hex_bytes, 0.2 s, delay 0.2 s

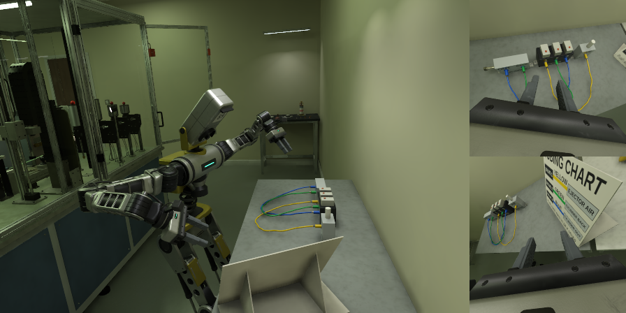R -124 458 806, 76 60 25, 2 36 -93, 50. L 242 398 1490, 51 77 -39, -60 0 -80, 36. Base. Camera 704, -2 27 96, 100 7 0

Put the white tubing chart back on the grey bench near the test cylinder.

8099E084F90882E7EB8AB800800800800800800AC3800800800
